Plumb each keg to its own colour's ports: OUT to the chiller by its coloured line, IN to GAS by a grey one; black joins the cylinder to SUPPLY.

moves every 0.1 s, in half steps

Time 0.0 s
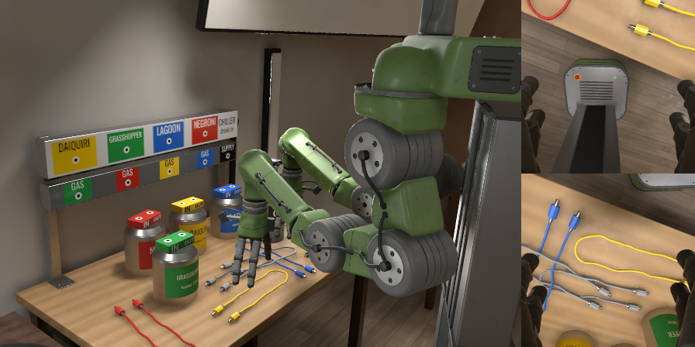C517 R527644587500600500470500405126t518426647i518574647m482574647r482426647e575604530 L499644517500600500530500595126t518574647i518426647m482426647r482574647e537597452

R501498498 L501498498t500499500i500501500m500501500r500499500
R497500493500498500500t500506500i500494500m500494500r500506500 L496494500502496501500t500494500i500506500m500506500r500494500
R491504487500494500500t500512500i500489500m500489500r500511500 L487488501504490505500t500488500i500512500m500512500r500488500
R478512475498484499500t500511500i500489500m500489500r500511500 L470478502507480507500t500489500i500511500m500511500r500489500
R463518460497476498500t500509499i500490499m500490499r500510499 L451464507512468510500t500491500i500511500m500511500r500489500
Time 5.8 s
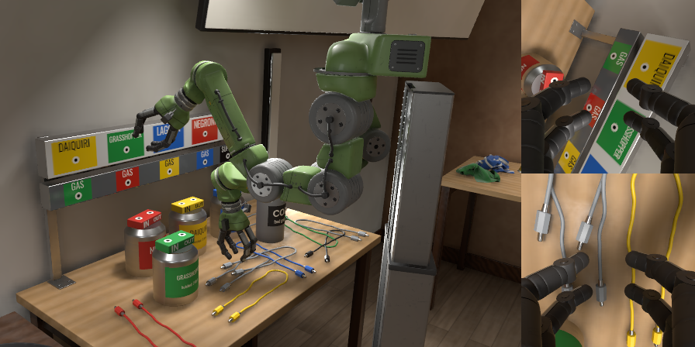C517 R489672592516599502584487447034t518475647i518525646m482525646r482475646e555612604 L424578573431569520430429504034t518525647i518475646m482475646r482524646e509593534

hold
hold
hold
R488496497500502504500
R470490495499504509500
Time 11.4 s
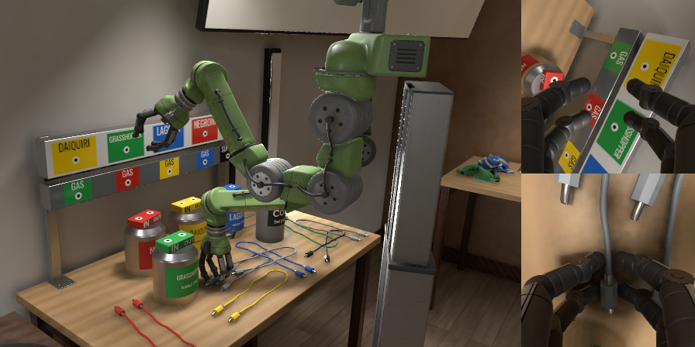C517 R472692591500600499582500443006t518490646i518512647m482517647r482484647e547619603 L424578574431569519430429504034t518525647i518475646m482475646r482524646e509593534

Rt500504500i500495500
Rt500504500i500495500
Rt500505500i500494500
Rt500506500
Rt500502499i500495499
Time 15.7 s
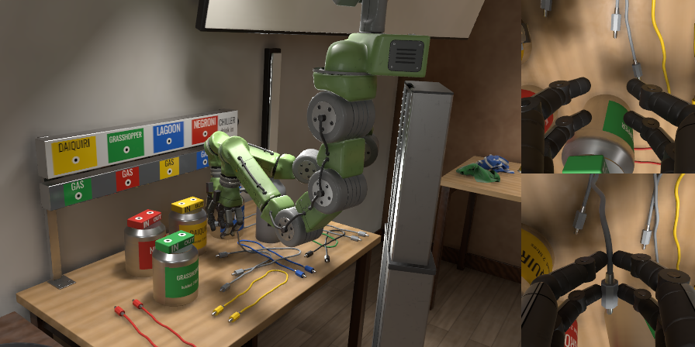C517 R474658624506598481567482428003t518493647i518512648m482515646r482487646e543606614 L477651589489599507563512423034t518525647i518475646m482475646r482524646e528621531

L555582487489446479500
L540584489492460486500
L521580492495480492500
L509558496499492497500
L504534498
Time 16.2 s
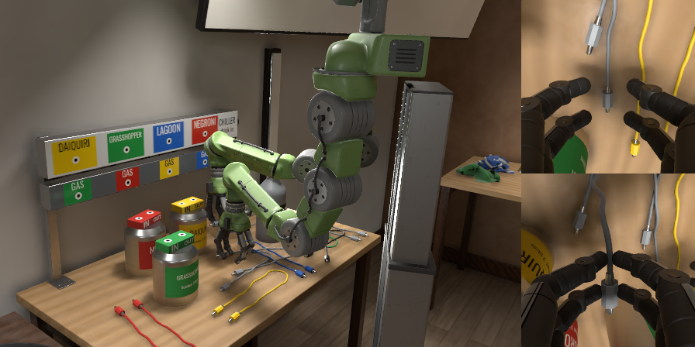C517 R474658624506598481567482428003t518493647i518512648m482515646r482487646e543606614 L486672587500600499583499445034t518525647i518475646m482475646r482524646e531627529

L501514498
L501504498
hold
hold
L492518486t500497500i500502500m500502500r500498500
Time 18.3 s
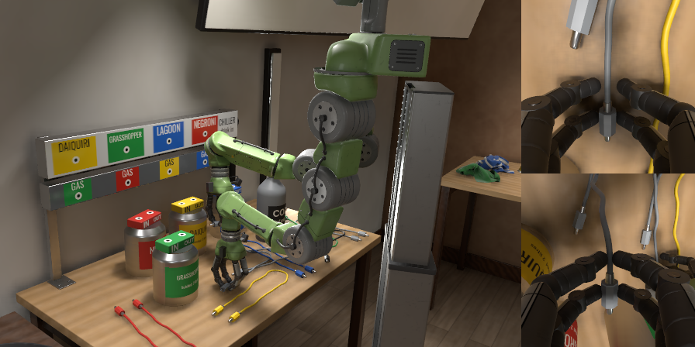C517 R474658624506598481567482428003t518493647i518512648m482515646r482487646e543606614 L483692583500600499583500445013t518514646i518486646m482484647r482516647e533630525

L501502498t500495500i500504501m500499500
Lt500495500i500504501
Lt500495500i500505500
Lt500495500i500505500
Lt500495500i500506500
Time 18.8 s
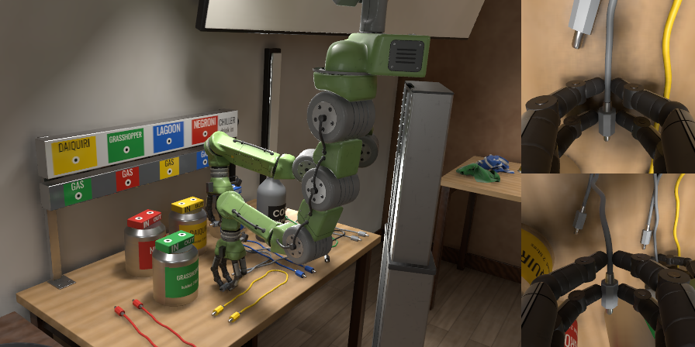C517 R474658624506598481567482428003t518493647i518512648m482515646r482487646e543606614 L483692583499600500583500445004t518509647i518489647m482483647r482516647e533630524

Lt500498499i500502499m500501500
Lt500492496i500512495m500510497r500489497
Lt500486493i500520490m500519492r500481492
Lt500481491i500526487m500524489r500476489
Lt500482491
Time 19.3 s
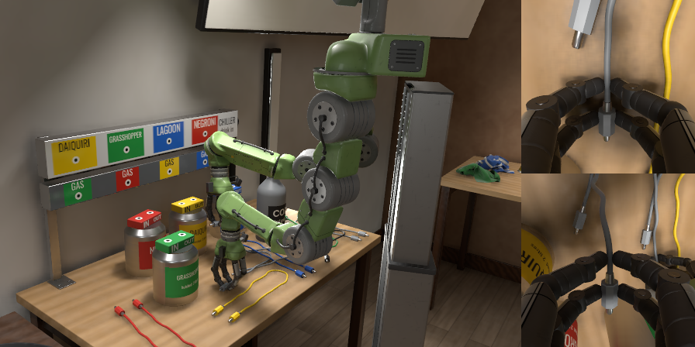C517 R474658624506598481567482428003t518493647i518512648m482515646r482487646e543606614 L483692583499600500583500445003t518508647i518489647m482485646r482513646e533630524

hold
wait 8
R497494498500504500500 L502490497
R489488498502508501500 L502474497
R477476500502514504500 L501446498499500502500
R468464499504520505500 L499422497
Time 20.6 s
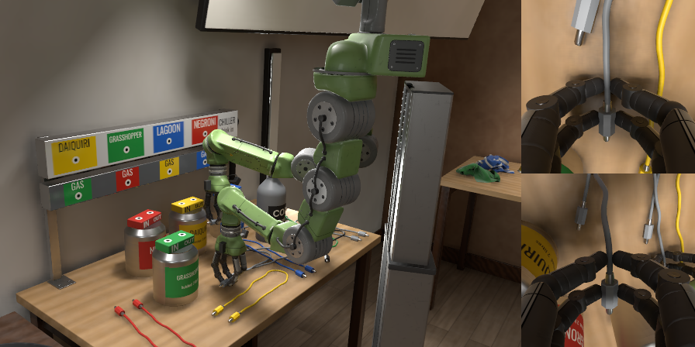C517 R471656624504598481563483424003t518493647i518512648m482515646r482487646e542604614 L483686583499600499583500445003t518508647i518489647m482485646r482513646e533629524

R459454498506528506500 L498400496501500503500
R453450496506532506500 L493388496506498506500
R449448494503532507500 L488384490513496513500
R449446494502534508500 L482384484518494521500
R450446492502534508500 L482386477522492525500
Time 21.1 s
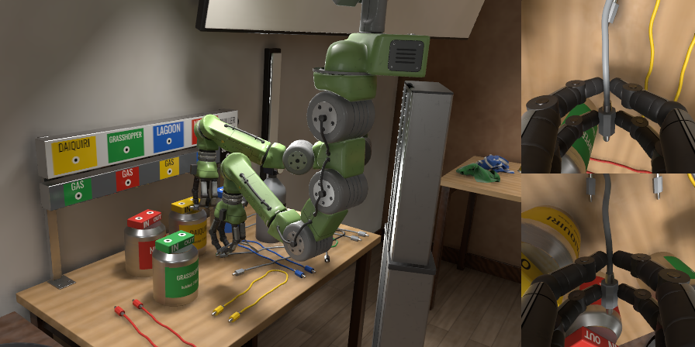C517 R458643623494599485540488409003t518493647i518512648m482515646r482487646e535598615 L480658581489599508584514447003t518508647i518489647m482485646r482513646e534627523

R451446491500536507500 L485386472523492527500
R451448491499536506500 L482388468521492527500
R450448492499536506500 L477390469519490526500
R449452491497538505500 L463396472517486525500
R450456490495538504500 L448402477516486524500
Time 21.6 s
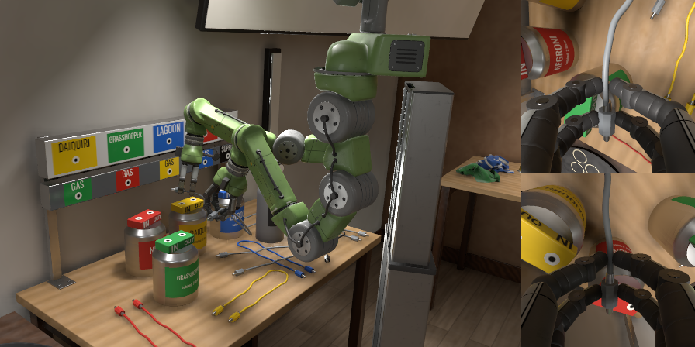C517 R444629621484598487508489401002t518493647i518512648m482515646r482487646e526590615 L472628574464590524581543461003t518508647i518489647m482485646r482513646e535625520

R451460488493538503500 L430418484512484519500e459476524
R454462487492538502500 L412434490506482513500
R455466486490538501500e461476502 L400454489501480506500
R456468487489538498500 L395474483497480501500
R458470488490536496500 L397500468493480496500
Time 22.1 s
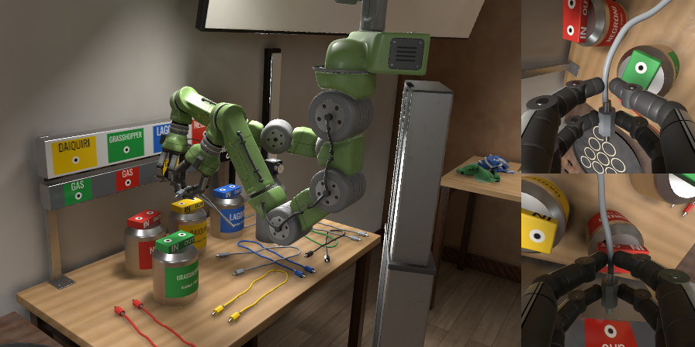C517 R430620618480597486473481406002t518493647i518512648m482515646r482487646e516582615 L448613570452585521582552476003t518508647i518489647m482485646r482513646e519618528

R459472486490536496500 L402522453492480490500
R461474483489538495500 L416540438490480486500
R462480481489536495500 L429552429489480484500
R461502483492528497500 L442562423488480481500
R462528488494520499500 L452566423489480479500
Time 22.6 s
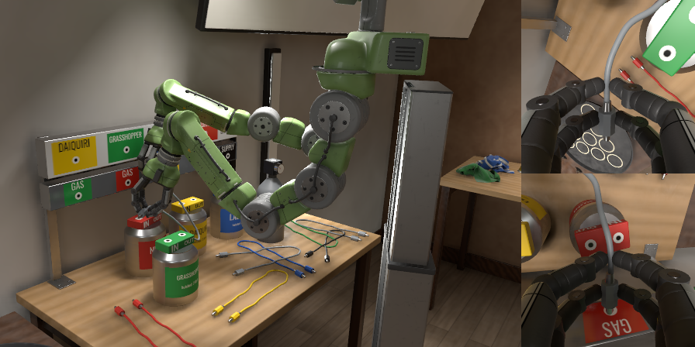C517 R419616614480597484444475421002t518493647i518512648m482515646r482487646e506573614 L426624553462592505592538488003t518508647i518489647m482485646r482513646e505614527

R473544495 L466564427491484480500
R482546498 L477556436492486483500
R491536499 L489540453494490487500
R497522498 L496522472497494493500
L503508488499498497500
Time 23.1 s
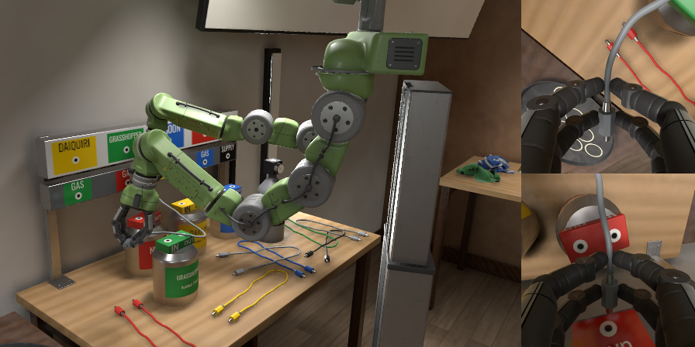C517 R413626613480596483440474424002t518493647i518512648m482515646r482487646e503575614 L420637539476597496597524496003t518508647i518489647m482485646r482513646e501613523

hold
hold
R502500501500502500500 L502498501
R502500501
hold
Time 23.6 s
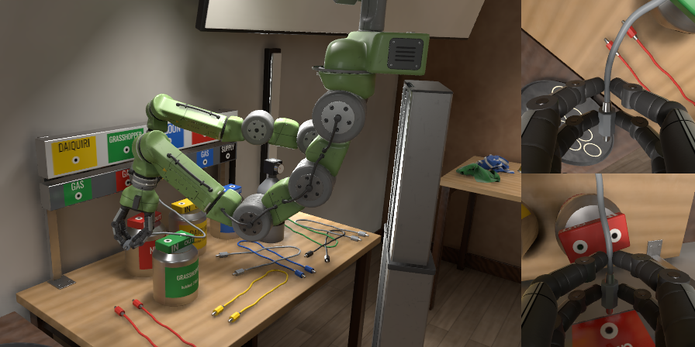C517 R413626613480596483440474425002t518493647i518512648m482515646r482487646e502576614 L420638538477597496597523497003t518508647i518489647m482485646r482513646e500613523

hold
hold
R506496499
R506496499
hold
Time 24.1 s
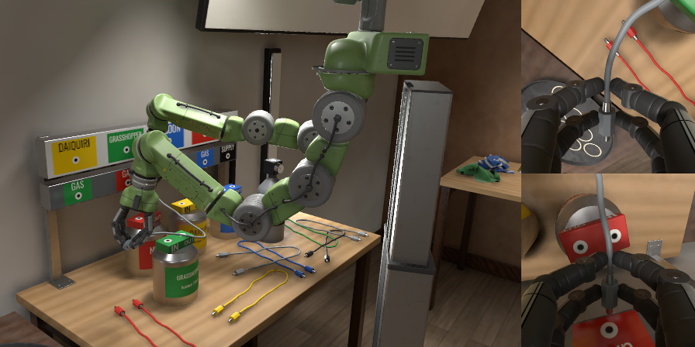C517 R413626613479596483440474425002t518493647i518512648m482515646r482487646e503576614 L420638538476597496597523497003t518508647i518489647m482485646r482513646e500613523

hold
R493500512498494499500t500522488i500467482m500471486r500527486
R482500524498490496500t500533478i500454466m500457471r500541471
R481498523t500538471i500448455m500451461r500548461
R486498515498498499500t500539470i500447454r500548460
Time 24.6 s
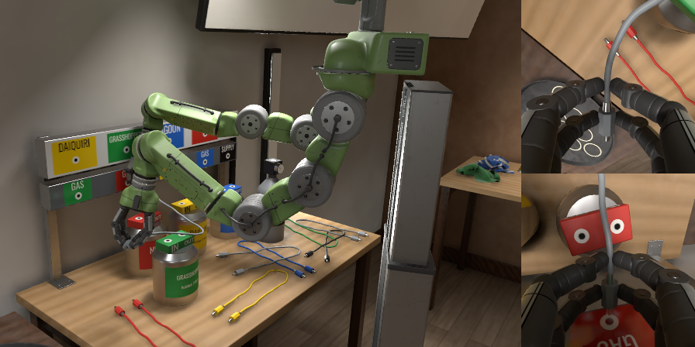C517 R410626617482597481443474422002t518494647i518512647m482514646r482488645e498572617 L420638538476597496597523497003t518508647i518489647m482485646r482513646e500613523

R491498511m500451461e483496508
R494496510e484500507
R495496508e485498505
R493496507e485496505 Le498494503
R493498507
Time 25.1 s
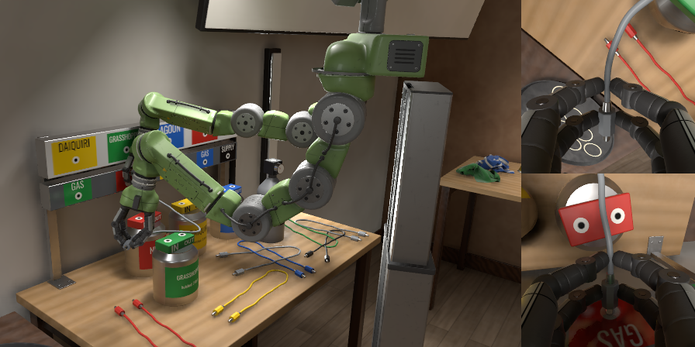C517 R407626619483597481443474422001t518494647i518512647m482514646r482488645e495571618 L420637538476597496597523497003t518508647i518489647m482485646r482513646e500614523

R494498506
hold
hold
hold
R501498503
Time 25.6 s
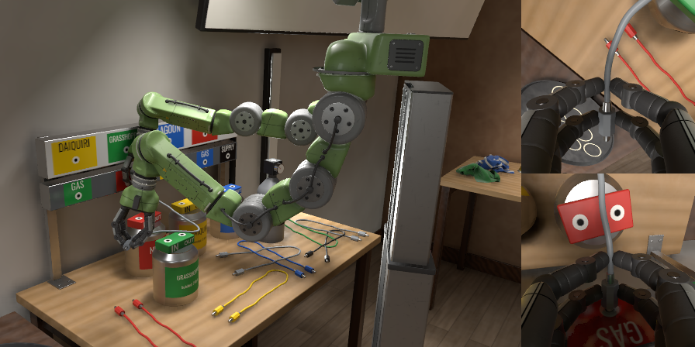C517 R406626620482597481443474422001t518494647i518512647m482514646r482488645e494570619 L420638538476597496597523497003t518508647i518489647m482485646r482513646e500614523

hold
hold
R501498503
R495498508
R490496512
R489494514
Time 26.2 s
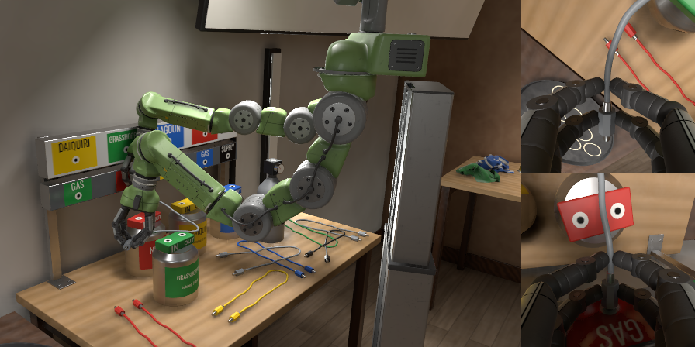C517 R405626620483597481443474422001t518494647i518512647m482515646r482488645e492569619 L420637538476597496597524497003t518508647i518489647m482485646r482513646e500614523

R487494513
R487494513
R490496512
R490494512
R487494513
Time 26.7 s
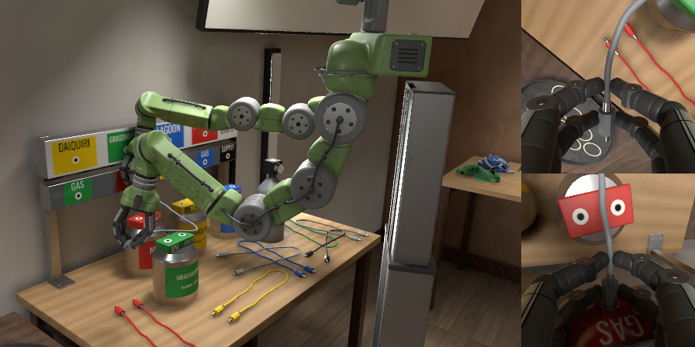C517 R405626621483597480443474422001t518494647i518512647m482515646r482488645e491567620 L420637538476597496597524497003t518508647i518489647m482485646r482513646e500613523

R486496515r500547461
hold
Rt500538471
hold
hold
R497500505t500534476i500452462m500455468r500543469
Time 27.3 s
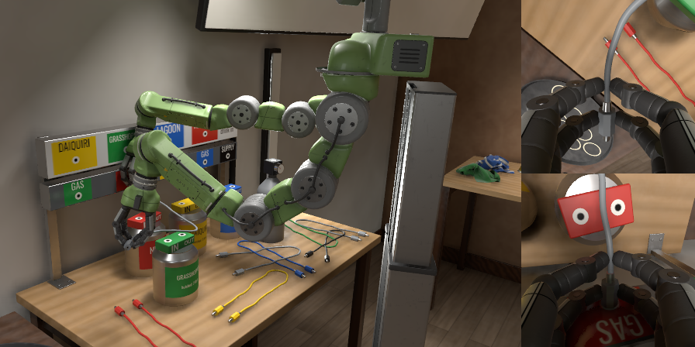C517 R404626621483597480443474422001t518494647i518512647m482514646r482488645e490566620 L421637538476597496597524497003t518508647i518489647m482485646r482513646e500613523

R497496508t500529481i500457470m500461476r500537476
Rt500526484i500461475m500465480r500533480
Rt500524486i500464478m500468483r500530483
Rt500522488i500466481m500471485r500528486
Rt500521488i500468482m500472486r500526486
Rt500520489i500469483m500473487r500525487
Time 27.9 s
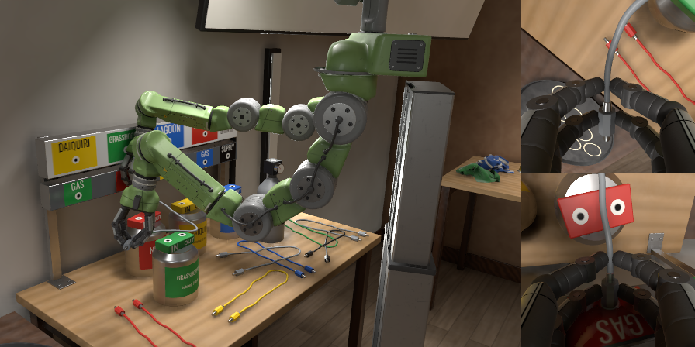C517 R405626621483597481443474422002t518494647i518512648m482515646r482488646e491567620 L420637538476597496597524497003t518508647i518489647m482485646r482513646e500613523

R497496505t500520490i500471484m500475488r500524488
R503496502t500519490i500471485r500523489
R506496499t500518491i500473486m500477489r500522489
Rt500507495i500484492m500486494r500512494
Rt500493498i500500497m500499498r500499499
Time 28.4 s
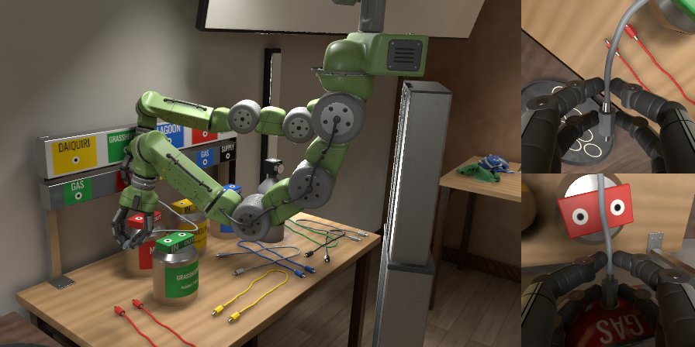C517 R405626621483597481443474422003t518492647i518511647m482515647r482487646e492569620 L420638538477597496597523497003t518508647i518489647m482485646r482513646e500614523

Rt500487500i500509499m500505500r500493501
Rt500487501i500511500m500505500r500492501
Rt500492501m500505501r500493501
R506500499t500498500i500503500m500502500r500497500
hold
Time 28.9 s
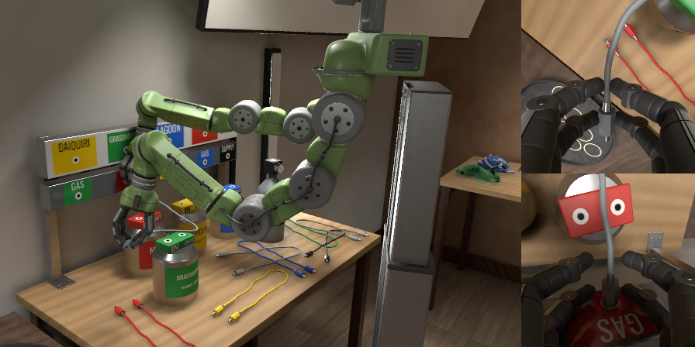C517 R405626621482597481443474422026t518479647i518521646m482521647r482479647e493569620 L420638538476597496597523497003t518508647i518489647m482485646r482513646e500614523

Rr500501500
hold
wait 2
R507486500t500498500i500502500m500502500r500498500 L503498499494504501500
R513470501t500496500i500504500m500504500r500495500 L500498500492512502500
R528450496t500496500 L499498502483524504500
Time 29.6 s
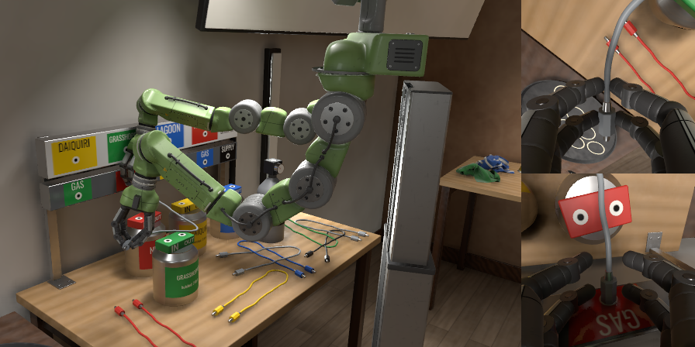C517 R406623621482597481443474422029t518478647i518522646m482522646r482478647e494568619 L420638538476597494597524492003t518508647i518489647m482485646r482513646e501614523

R544436494r500497500 L501496503476534504500
R565438510506496506500 L501496506471542505500
R582448530511494512500 L500494504466548505500
R590462556515496517500 L499492506463550503500
R589466577521496520500 L497490508462550500500
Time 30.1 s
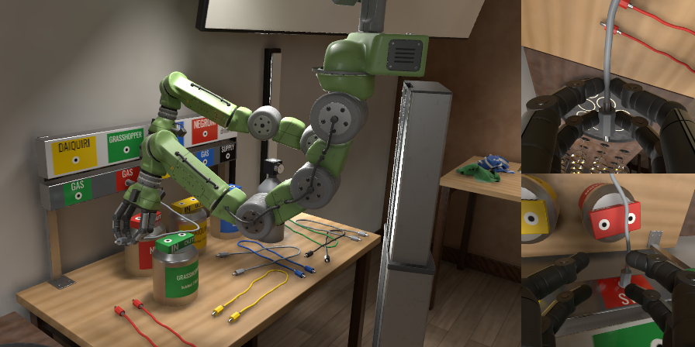C517 R422609627474596487447475419033t518475647i518525646m482525646r482475647e510574619 L418637539467592479584518450003t518508647i518489647m482485646r482513646e503614527

R586472585521500520500 L496490510462550500500
R584472584518504521500e575550512 L495490511461548499500e506498509
R586472585518506521500 L497488512461548499500
R584472584518508516500 L497486512459548498500
R577474572516508512500e546536510 L497486512458546495500e506500509
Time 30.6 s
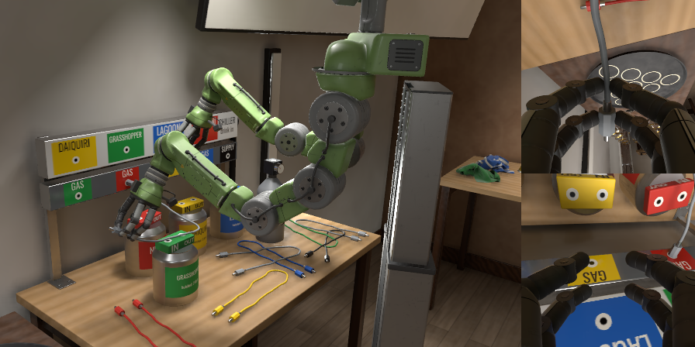C517 R444601650455589505449479417033t518475647i518525646m482525646r482475647e532587622 L417634542456582464553491415003t518508647i518489647m482485646r482513646e507614531

R565478558514508509500 L496484514458544495500
R545486538510506506500 L497484517457544494500
R527492521 L497484519457544494500
R514496509504502500500 L497486519455542493500
L498486522453540492500
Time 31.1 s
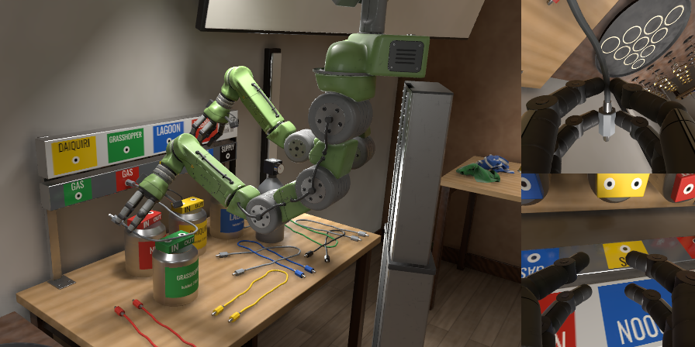C517 R454597660451586513446482418033t518475647i518525646m482525646r482475647e538591622 L415629546444569454515453413003t518508647i518489647m482485646r482513646e510614535

L498486525454540490500
L499486528454540490500
L499488528453538489500
L500488531453536489500
L500490533450536490500
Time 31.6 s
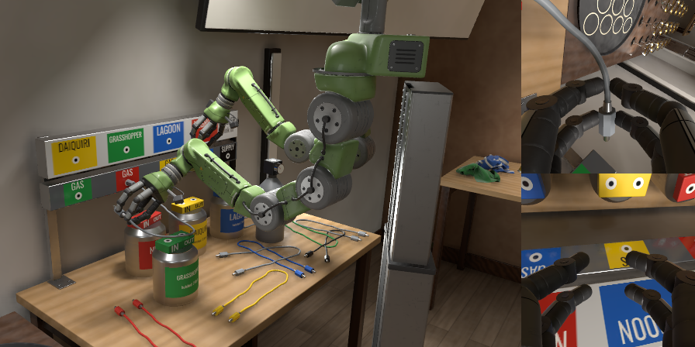C517 R454598660451586514446483418033t518475647i518525646m482525646r482475647e538592622 L414626554432553449481420443003t518508647i518489647m482485646r482513646e513614538

L502490534450536490500
L504492538450534490500
L504492538450532490500
L506494539448532489500
L507496542448532489500
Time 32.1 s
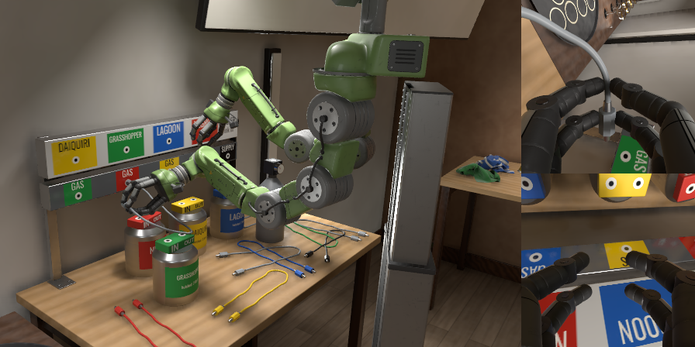C517 R454598660451586514446483418033t518475647i518525646m482525646r482475647e538592622 L414623565421537450461408494003t518508647i518489647m482485646r482513646e516614541

L509498546447532490500
L511498547446530492500
L512502545446528492500
L512502548446528492500
L516504550446528492500
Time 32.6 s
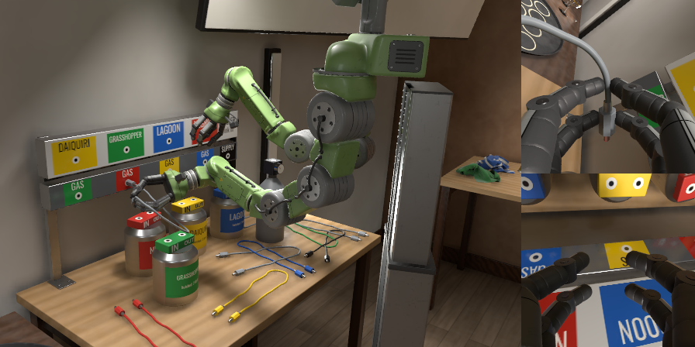C517 R454598660451586514446483418033t518475647i518525646m482525646r482475647e538592622 L416623579411521459459424550003t518508647i518489647m482485646r482513646e519614544

L517504551446528492500
L519506552445526494500
L520508555444526495500
L520510555443526497500
L520514555443526497500
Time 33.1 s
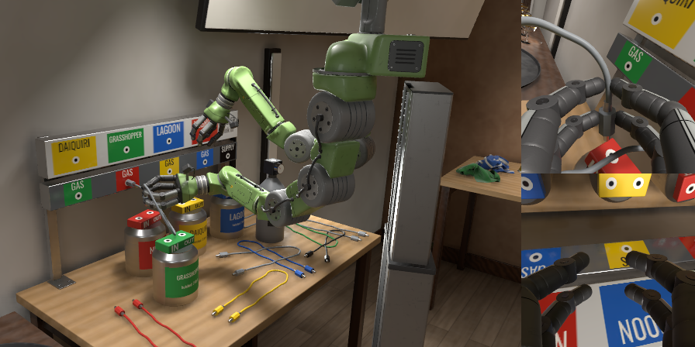C517 R454598660451586514446483418033t518475647i518525646m482525646r482475647e538592622 L420625594404508473472463589003t518508647i518489647m482485646r482513646e522615546

L517516556443526500500
L508518552448524500500
L475520529464516501500
L445518508483508501500
L444512495
